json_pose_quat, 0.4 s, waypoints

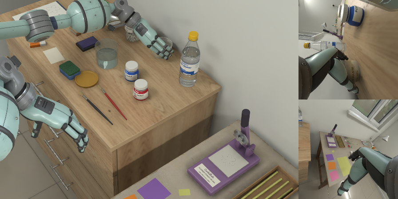R 454 11 274, 0 0 -100, 100 0 0, 96, tips 15 -12 123, 21 106 124, 4 106 125, -13 107 122. L 626 688 28, 60 36 -72, -53 85 -2, 96, tips 15 8 124, 21 -103 125, 4 -103 125, -12 -103 122. Camera 722 -600 1061, -7 70 -71, 99 13 3
{"right": {"position": [0.454, 0.011, 0.274], "rotation": [0.001, 0.707, 0.707, 0.000], "gripper": 0.096, "thumb": [0.015, -0.012, 0.123], "index": [0.021, 0.106, 0.124], "middle": [0.004, 0.106, 0.125], "ring": [-0.013, 0.107, 0.122]}, "left": {"position": [0.626, 0.688, 0.028], "rotation": [0.364, -0.260, 0.889, 0.094], "gripper": 0.096, "thumb": [0.015, 0.008, 0.124], "index": [0.021, -0.103, 0.125], "middle": [0.004, -0.103, 0.125], "ring": [-0.012, -0.103, 0.122]}}

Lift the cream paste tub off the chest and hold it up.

{"left": {"position": [0.625, 0.688, 0.028], "rotation": [0.364, -0.261, 0.889, 0.094], "gripper": 0.078, "thumb": [0.015, -0.002, 0.124], "index": [0.021, -0.094, 0.125], "middle": [0.004, -0.094, 0.125], "ring": [-0.012, -0.095, 0.122]}}
